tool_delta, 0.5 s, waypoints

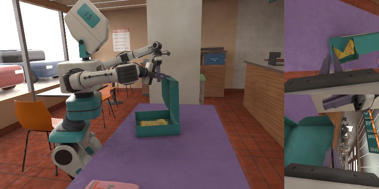R 157 192 1237, 86 27 43, 29 -96 2, 5. L 115 242 1438, 2 97 -26, 6 -26 -96, 13. Base. Camera 529, -1 23 97, 100 4 0

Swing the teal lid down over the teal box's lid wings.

R500506500519500507518 L500500500
